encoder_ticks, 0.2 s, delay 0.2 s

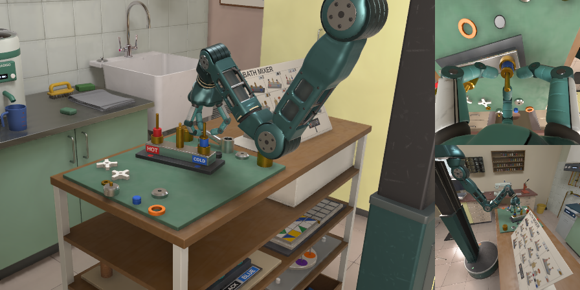R joints -3 21 114 -19 -99 -159, 507 -10 111, 0 1 -100, -89 45 0, 35, tips 0 -26 136, 22 13 136, -21 12 136. Torso joints 732. Base. Camera -417 900 568, 65 -68 -35, -71 -70 4
2010,2288,3350,1832,922,243,35,0,-26,136,22,13,136,-21,12,136,732,0,0,2048

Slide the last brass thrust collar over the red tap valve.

1937,2378,3343,1780,827,257,34,0,-25,137,22,13,137,-22,13,137,732,0,0,2048
